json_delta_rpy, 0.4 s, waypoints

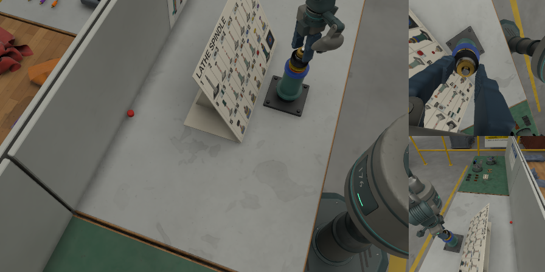R 293 -389 251, -6 12 -99, -39 91 13, 44. Base. Camera 591 341 1116, 0 -46 -89, -100 -2 1

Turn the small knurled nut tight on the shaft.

{"arm": {"position": {"x": -11.9, "y": -13.6, "z": 0.1}, "rotation": {"roll": 0.1, "pitch": -0.2, "yaw": 50.1}}, "base": {"forward": 0.0, "left": -1.1, "turn_left": 0.0}}
